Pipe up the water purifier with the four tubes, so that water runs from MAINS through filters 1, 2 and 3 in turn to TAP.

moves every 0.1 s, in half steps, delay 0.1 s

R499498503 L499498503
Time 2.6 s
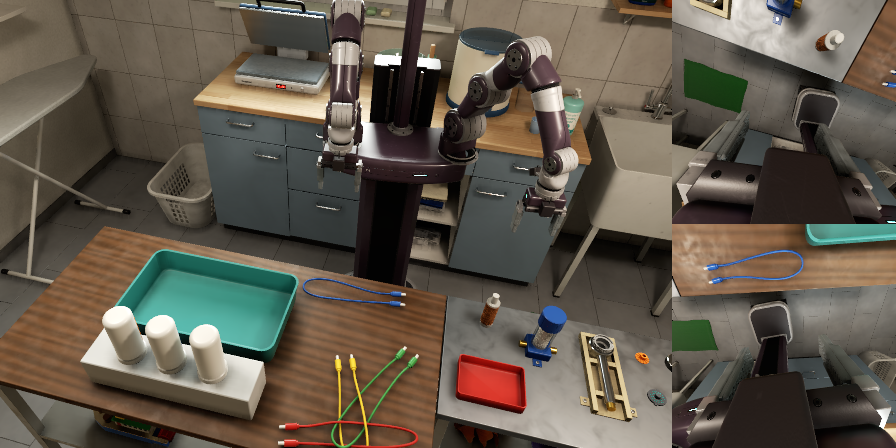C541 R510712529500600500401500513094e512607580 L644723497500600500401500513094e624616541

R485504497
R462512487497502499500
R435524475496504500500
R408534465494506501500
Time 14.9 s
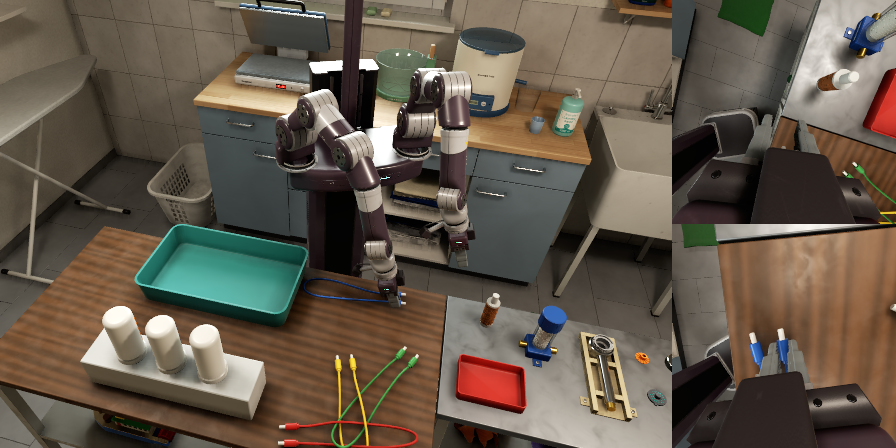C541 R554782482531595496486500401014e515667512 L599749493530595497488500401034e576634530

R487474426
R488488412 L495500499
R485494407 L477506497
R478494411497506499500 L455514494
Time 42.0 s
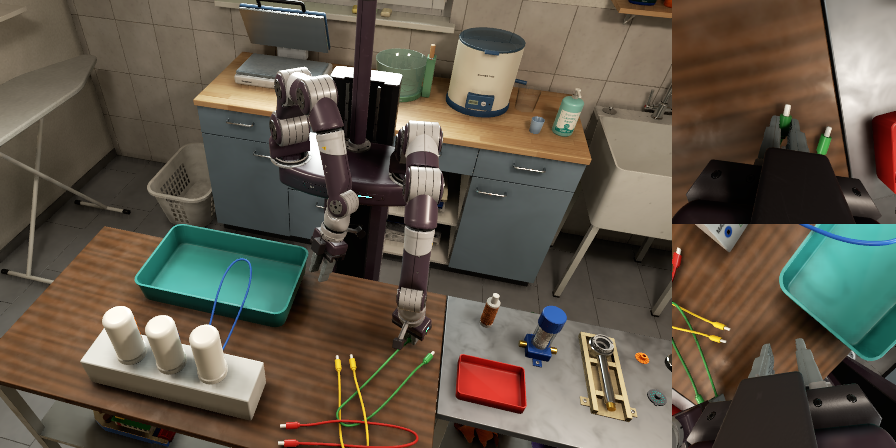C541 R495746475474595483443499582033e492636523 L564782452516597518576500435014e557666476

L543482554
L543482554
L544482556
L544480556
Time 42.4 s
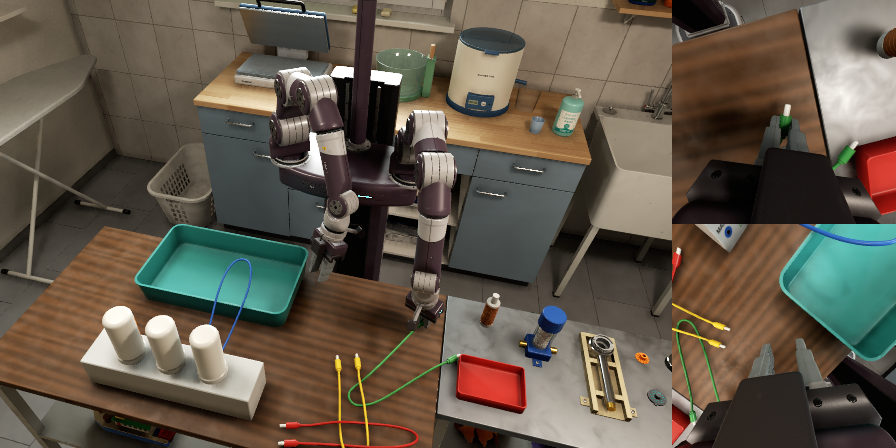C541 R495746475474595483443499582033e492636523 L572779462516597518576500435014e562660479

L544480556
L542474557501502497500
L538462554501506497500
L526432541502518499500
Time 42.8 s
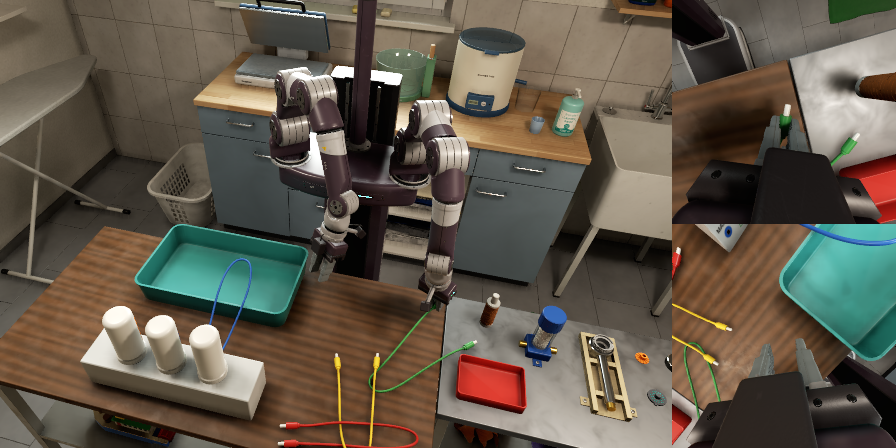C541 R495746475474595483443499582033e492636523 L583773475517597518575499433014e570651487

L511404526503528498500
L499388519504534495500
L494382513504536495500
L491380508504538495500
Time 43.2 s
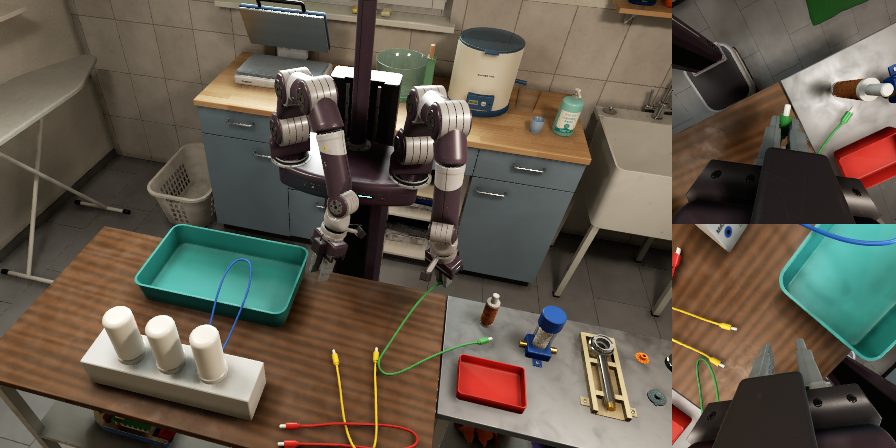C541 R495746475474595483443499582033e492636523 L585753479522596514559499419014e569636496

L490384503504542495500
L485384497506548494500
L476384491507554492500
Re500502500 L470390480505560488500e477450569
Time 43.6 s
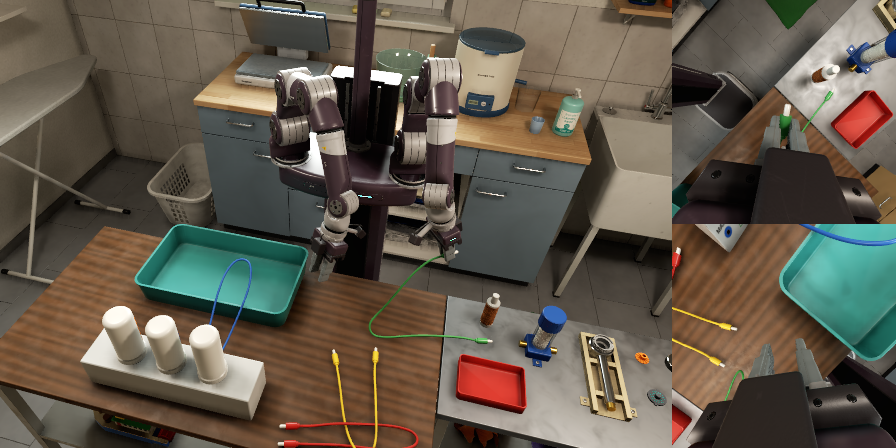C541 R495746475474595483443499582033e492636523 L582728479530595508528499404014e564619515

L464396474502564487500
L460406467501566486500
L458414464498566485500
L457416462496566486500
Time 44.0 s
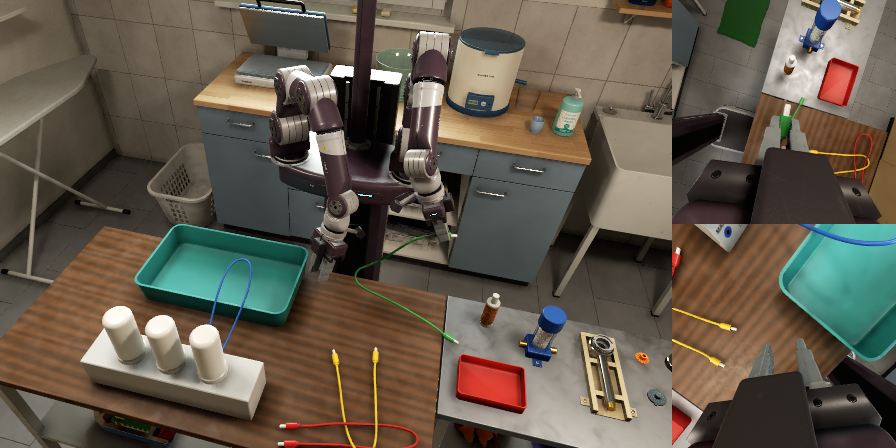C541 R495746475474595483443499582033e492636523 L575707473540591491480499402014e560610530

L455414462495566487500
L455416462493564488500
L455418462491564489500
L453418463490566490500
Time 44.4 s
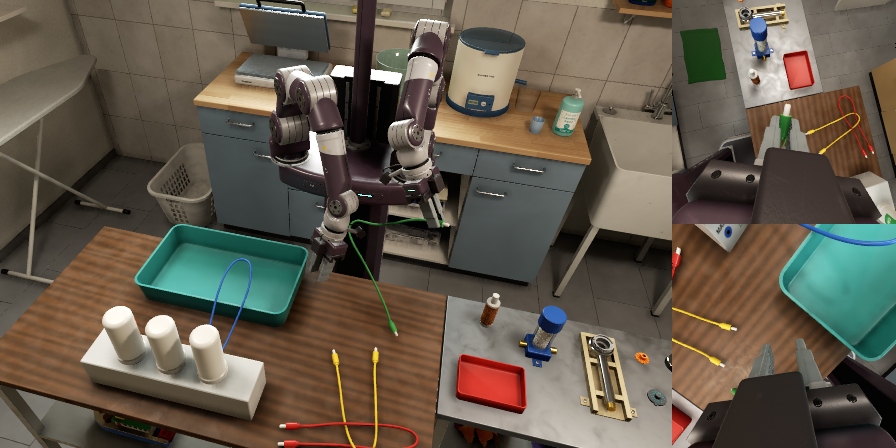C541 R495746475474595483443499582033e492636523 L565688464538586466435500424014e561607541

L451416464488566491500
L451416464487566494500
L449418465486564496500
L448418466485564497500
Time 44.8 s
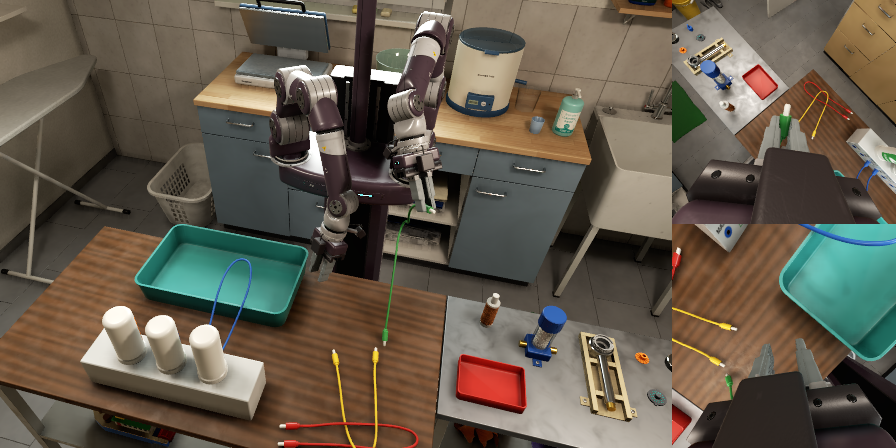C541 R495746475474595483443499582033e492636523 L554670456520580443406500466014e565606551

L449420467485564497500
L453428471487558498500
L458436476488550500500
L468452484492538502500
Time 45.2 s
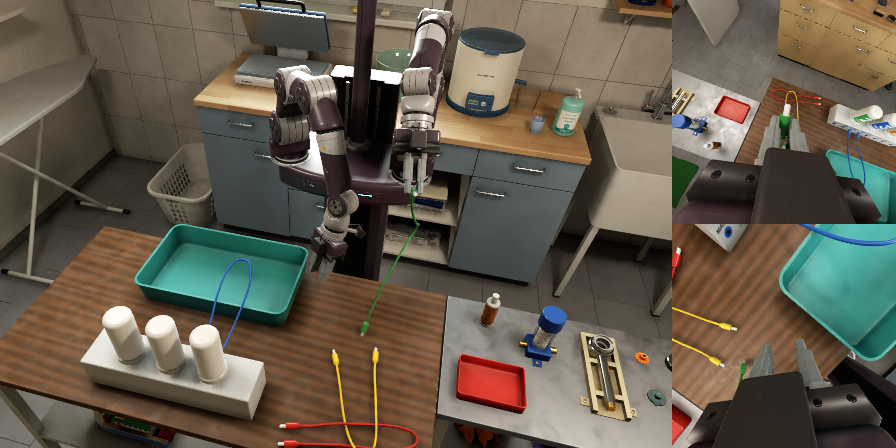C541 R495746475474595483443499582033e492636523 L543654449493573432401500511014e565605555

L479470491494524501500
L488484495496512500500
L496494500498504501500
hold
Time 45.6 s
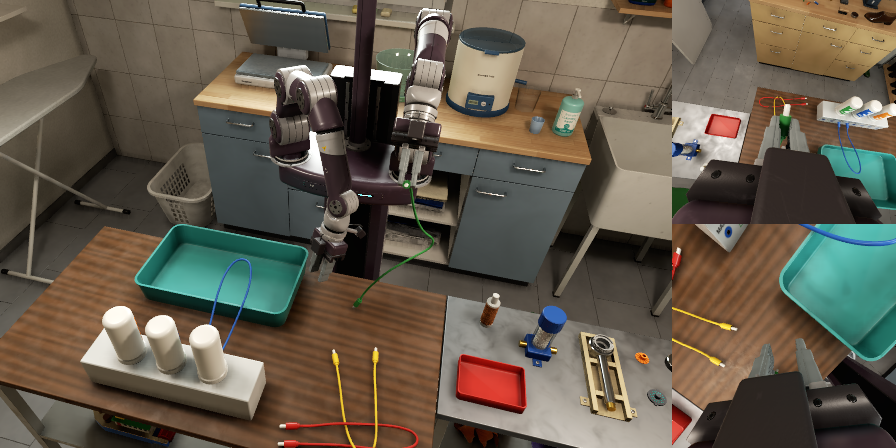C541 R495746475474595483443499582033e492636523 L540648447481571432403500526014e565605554

hold
hold
hold
L499498505
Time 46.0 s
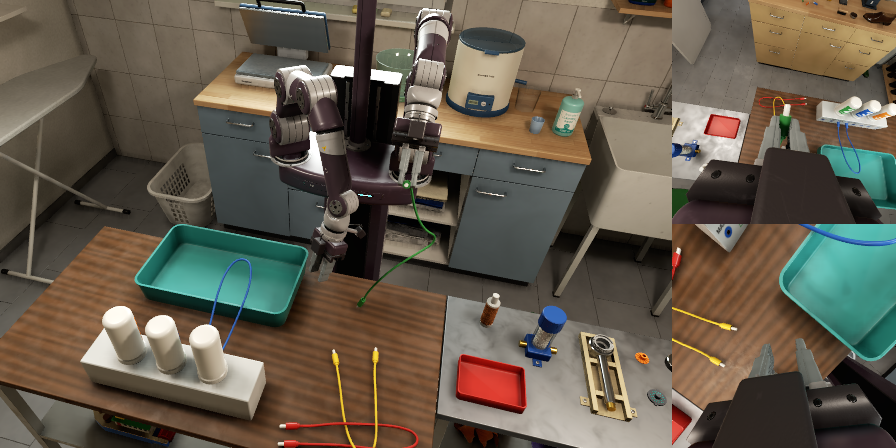C541 R495746475474595483443499582033e492636523 L540648447481570432403500526014e565605554

L497498506
hold
hold
hold
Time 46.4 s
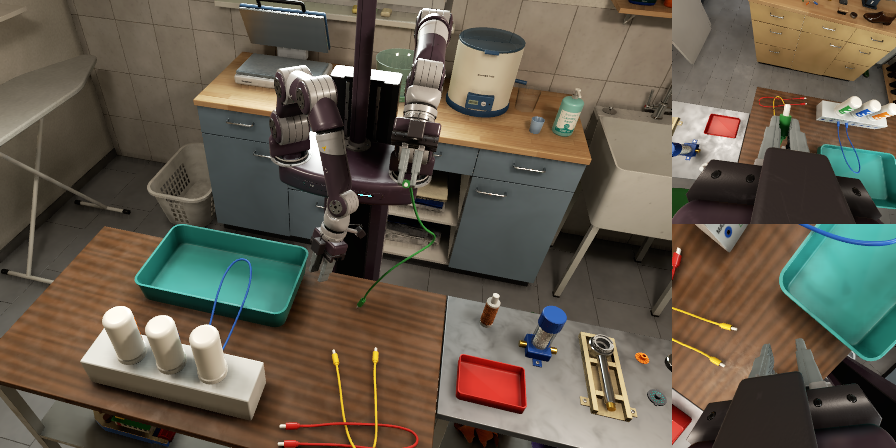C541 R495746475474595483443499582033e492636523 L540648447481570432403500526014e565605554

L502516503504500500500
L505538504506498499500
L506560503510498497500
L508578502516496495500
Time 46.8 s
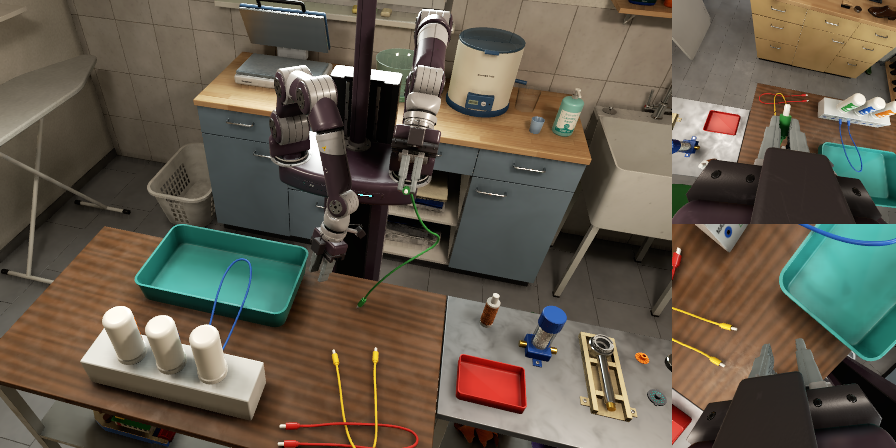C541 R495746475474595483443499582033e492636523 L540654447482573434403499525014e565605553

L511590503520496495500
L511596503520496495500
L512596505522496494500
L512594505523496496500
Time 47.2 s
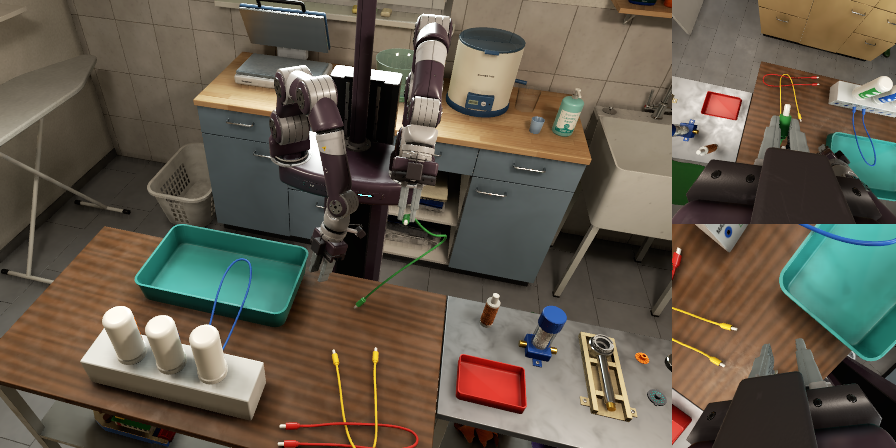C541 R495746475474595483443499582033e492636523 L543675447487583445403499523014e563605545

L512594505523496496500
L513594506525494495500
L513590506523494496500
L515592505520496495500
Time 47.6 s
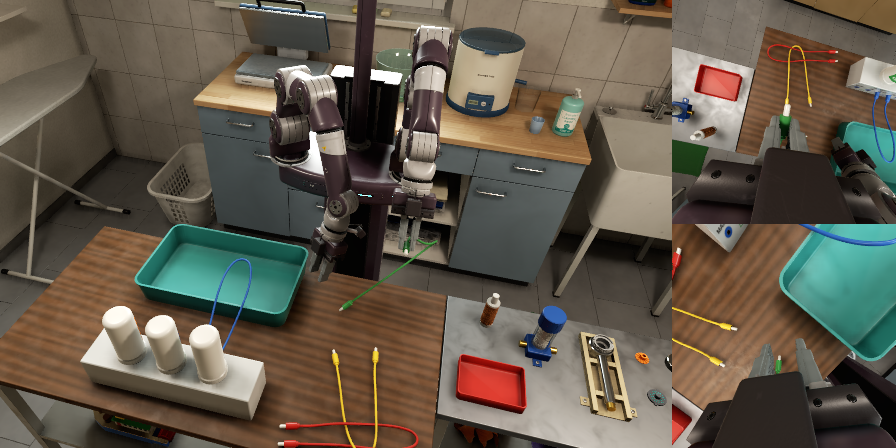C541 R495746475474595483443499582033e492636523 L546696448492592461402499519014e560608531

L519592505519496496500
L522590506517496497500
L526586506513496499500
L530586504511496498500
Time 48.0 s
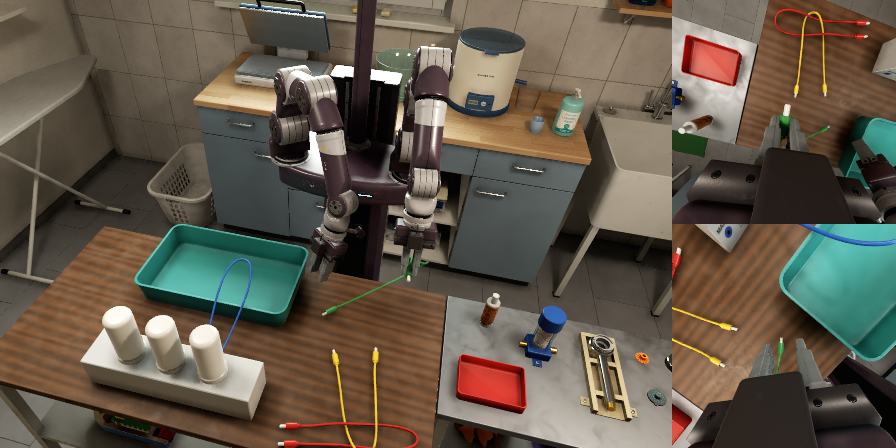C541 R495746475474595483443499582033e492636523 L550717448495597475401499516014e559614516

L533586504509494499500
L534584503504494500500
L535584501499496498500
R503500501 L535582501495496499500
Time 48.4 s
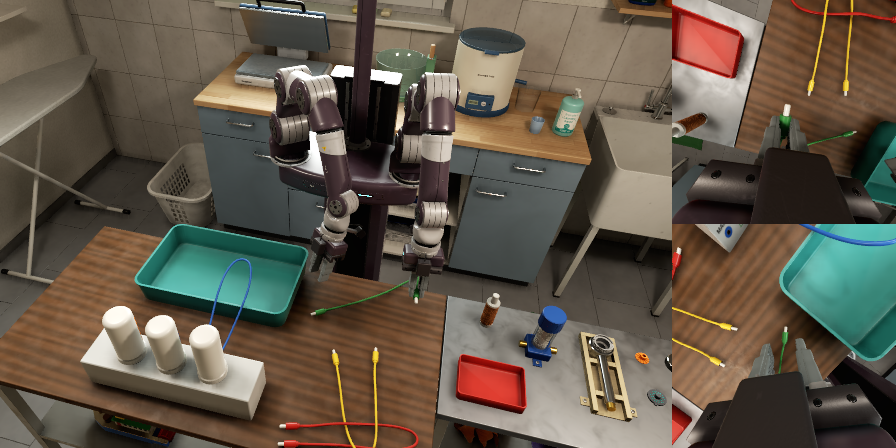C541 R495746475474595483443499582033e492636523 L558737448496598480401498512014e561623502

R522508499 L536582498491496501500e522552450
R545518495 L537582497490496499500
R578528487 L538578499492496498500
R605534486 L533570502495496499500
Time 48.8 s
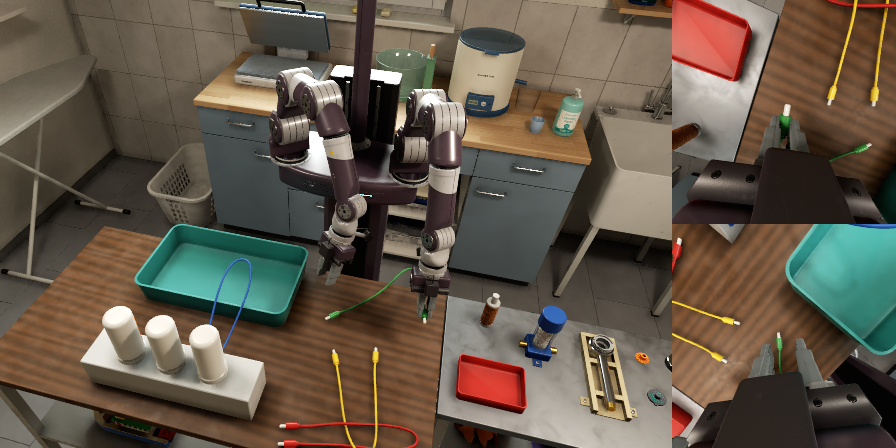C541 R502749473474595483443499582033e496638522 L566756447497597476400499509014e565635492

R617538486499500498500 L525554504497496499500
R608540484 L515536503
R568542486 L505516501
R527542491 L499502503
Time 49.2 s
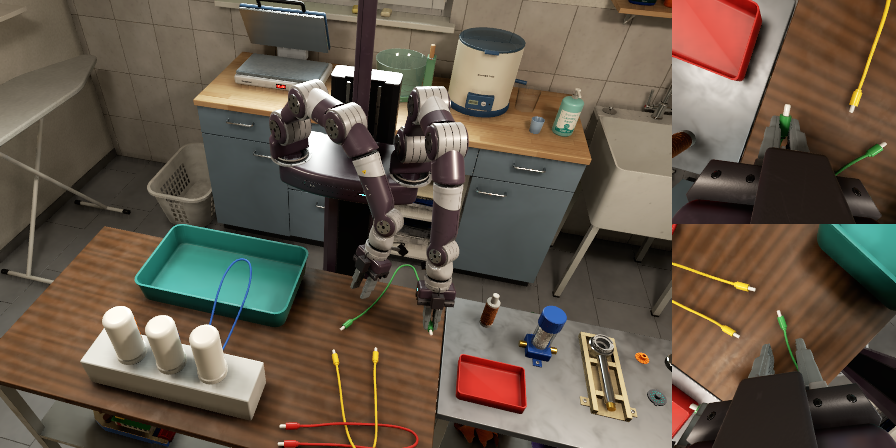C541 R526758469474595483443499582033e510651518 L571768447497597474400499507014e568649493

R505526497
hold
R499498503
hold
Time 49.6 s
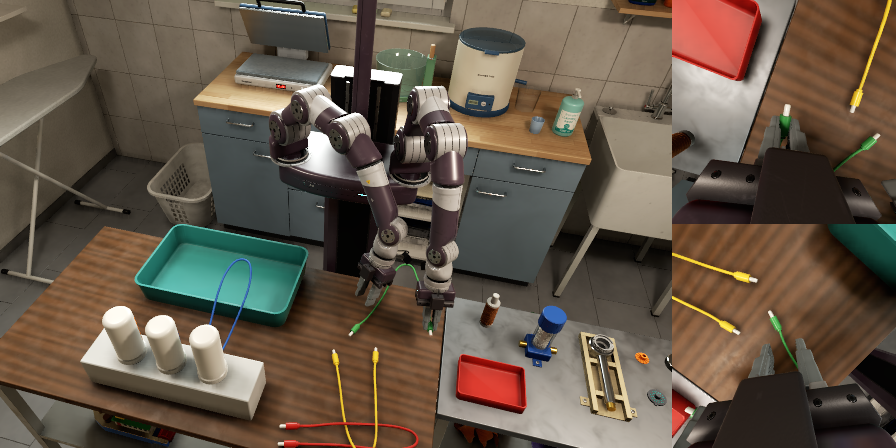C541 R528762468475595483443499582033e513658516 L571768448498597474400499507014e568649493

hold
hold
hold
L498496501
hold
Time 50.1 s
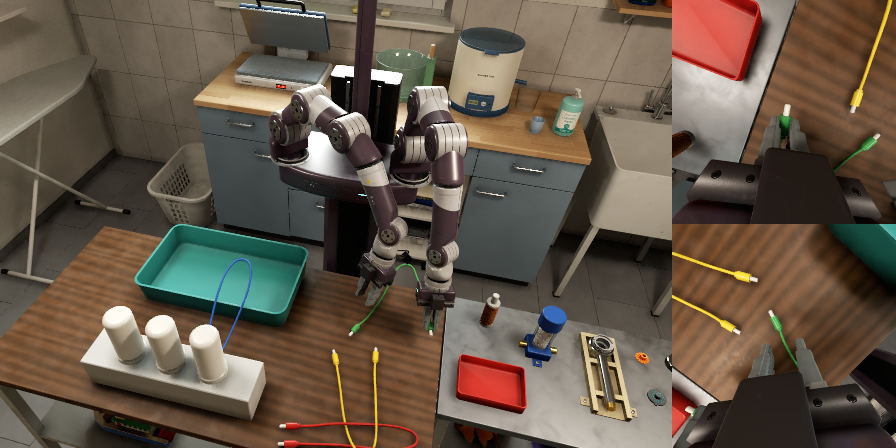C541 R528762468475595483443500582033e513657516 L571768447498597474400499507014e568649493

hold
R495512496500492500500
R491530489499480498500
R486546483499470498500
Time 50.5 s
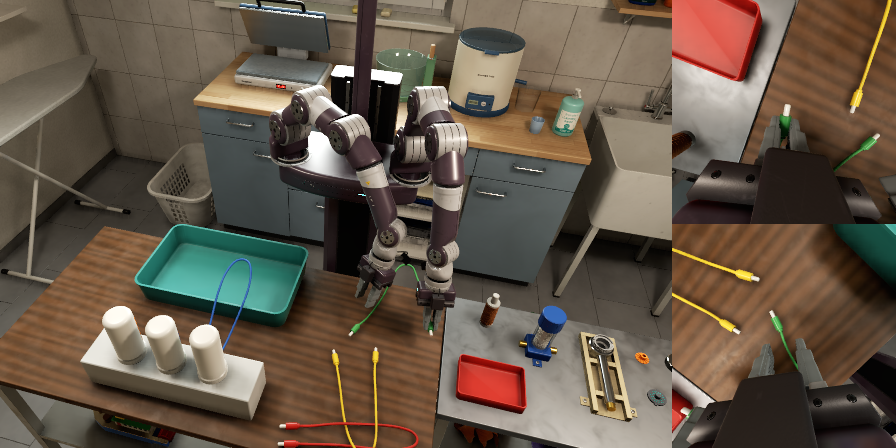C541 R527764467476595482439500579033e513658515 L571767447498597474400499507014e568649493

R482558480500464500500
R484562479497468499500
R486562480497480499500
R488556486500490500500
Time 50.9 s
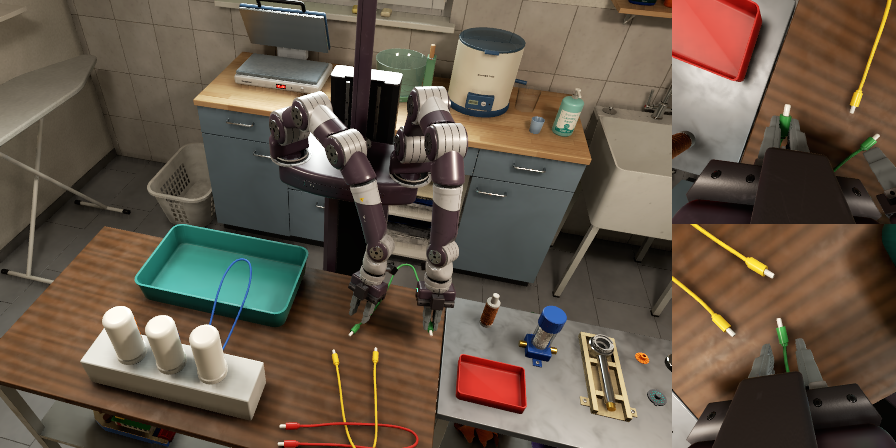C541 R524778462481595476422500563033e511667512 L571767447498596474400499507014e568649493

R490544490
R492528493
R496514498497500499467
hold
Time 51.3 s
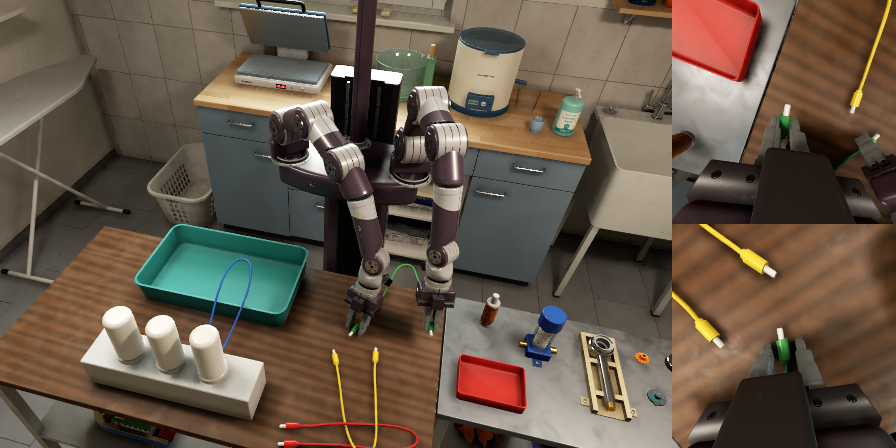C541 R522786460481595476421500561033e510676509 L571767447498596474400499507014e568649493

R497506502
hold
R497502502
R497484502
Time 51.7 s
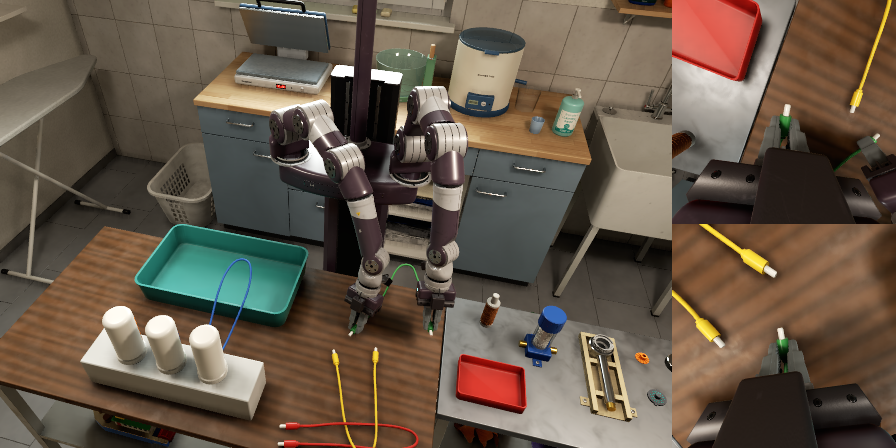C541 R522786460482595475420500561014e510676509 L571767447498597474400499507014e569649493

R497462502 L497494502
R493440504500500500500 L496474505
R487428505500498500500 L490454506502500499500
R473424506500494500500 L464442509504504500500
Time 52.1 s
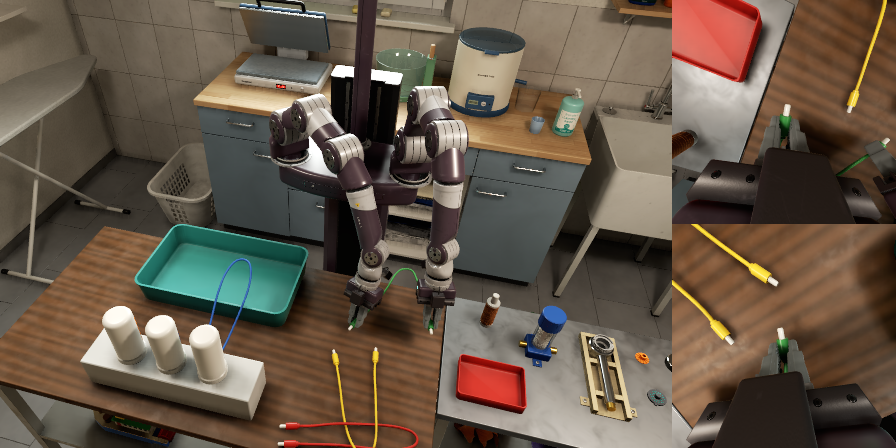C541 R521777460482595475420501560014e509669510 L571764447498597474400499507014e568647493

R460424507503492501500 L440436512509506499500
R452432509503492501500 L435440512512506500500
R450442510500492500500 L438450513512508500500
R450444510500490500500 L443448512511508498500
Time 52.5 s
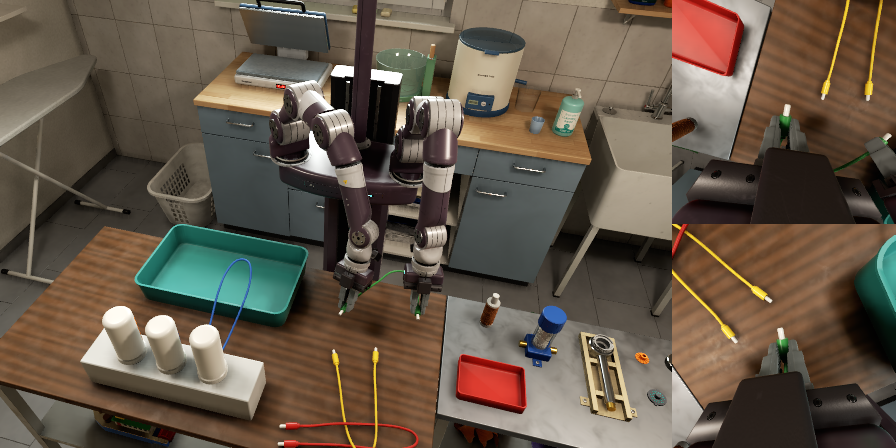C541 R513762461484595474417501555014e503654513 L559751449497598480401499511014e562632489

R443434512501488502500 L437438515512506497500
R434426513501486502500 L429430518514508496500
R431422512501486502500 L423426515511510496500
R429422513501486502500 L420426514507508496500
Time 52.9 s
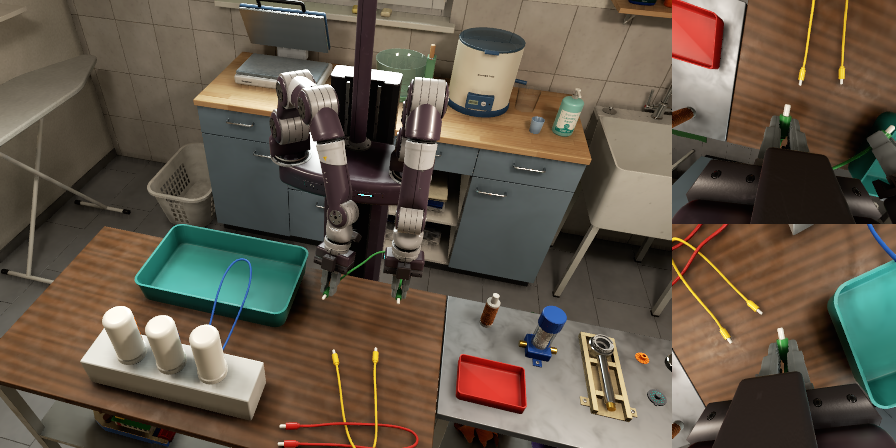C541 R499745463487595472411501545014e490636520 L543735453499599489402501517014e552621498

R429422513501486502500 L421426511497508499500
R431422512501486502500 L422426508489510504500
R431422512501486502500 L421426507482510508500
R431422512501486502500 L422426506479508508500
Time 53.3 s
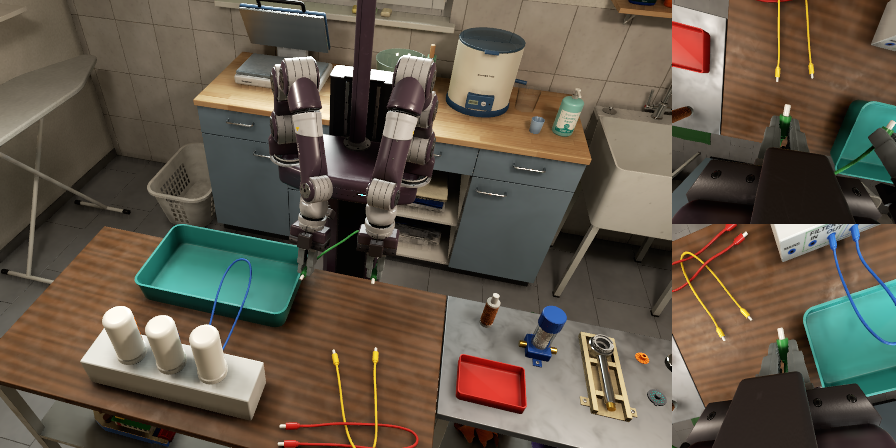C541 R485730465490595471407501536014e482626527 L528721454498599484403502523014e548616507

R431422512501486502500 L438440508485504506500
R435424512501488502500 L457458506
R449438508500492500500 L478476501499502503500
R466456506
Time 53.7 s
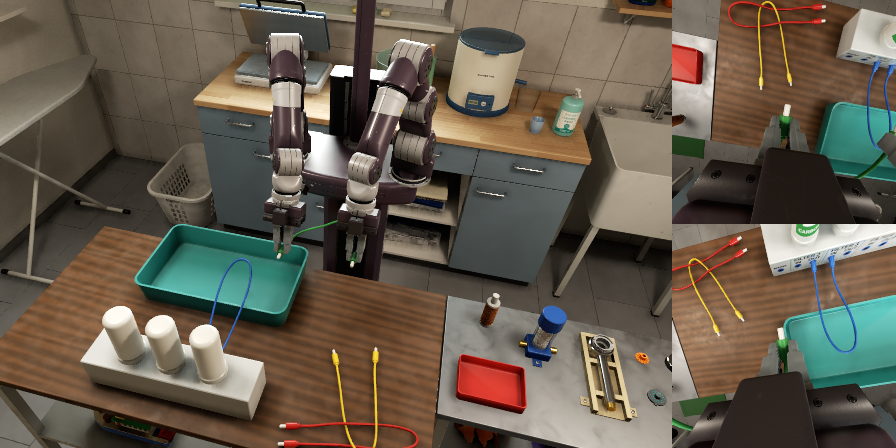C541 R471714468492595470404501527014e474616538 L516710455494597475403500525014e546611517

R483476503
R495490503501500502500
hold
hold
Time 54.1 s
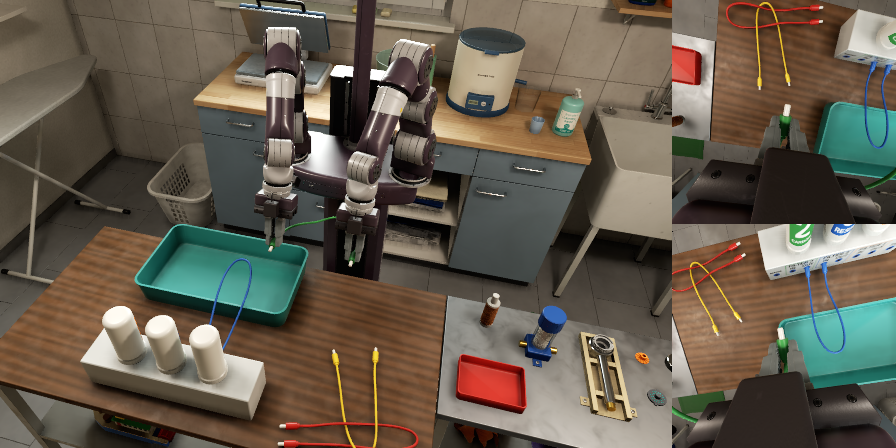C541 R467710468492595470404501526014e472613541 L516710455493597476403500526014e546611517

hold
hold
hold
L502500503
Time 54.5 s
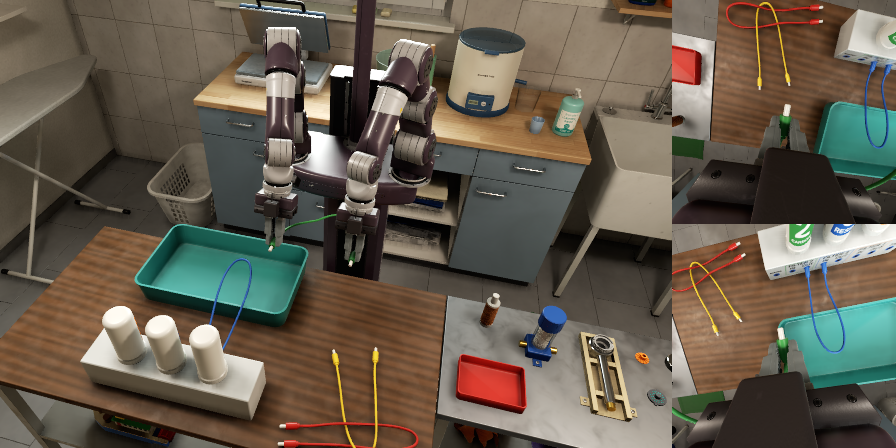C541 R467710468492595470404501526014e472613541 L516710455493597476403500526014e546611517

hold
hold
hold
B500498500
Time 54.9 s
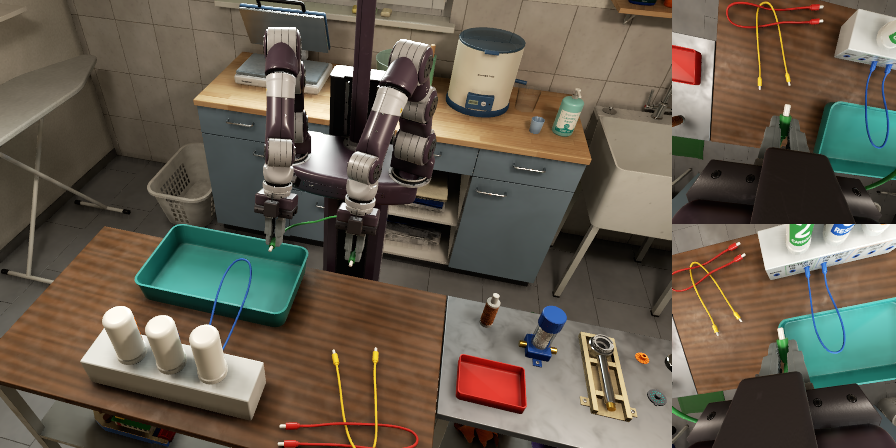C541 R467710468492595470404501526014e472613541 L516710455493597476403500526014e546611517

B500491500
B500481500
L493496504499500498500 B500471500
B500462500
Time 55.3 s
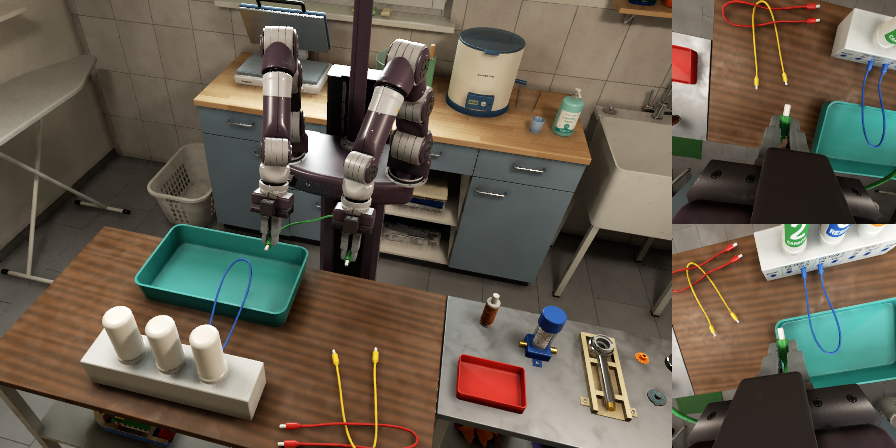C541 R461710470492595470404500526014e464613543 L510710457493597476403500526014e539611519

B500455500
B500448500
B500442500
B499437500
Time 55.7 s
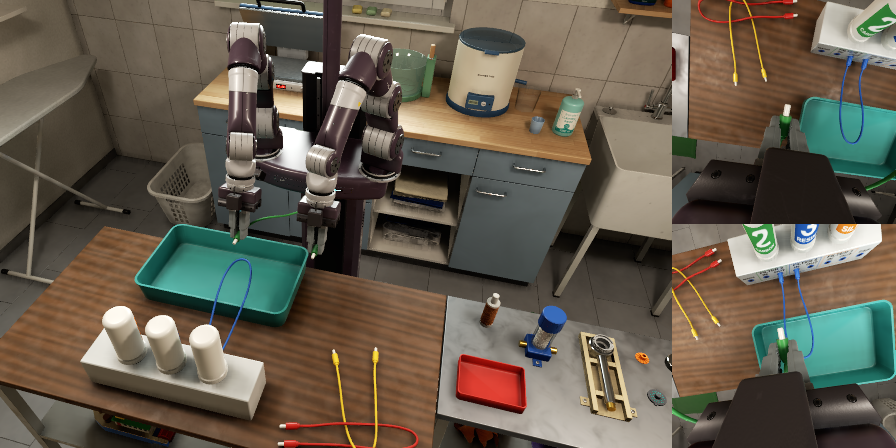C541 R439710476492595470404500526014e442613549 L487710463493597475403500526014e517611525

B499435500
B500433500
B500434500
B500435500
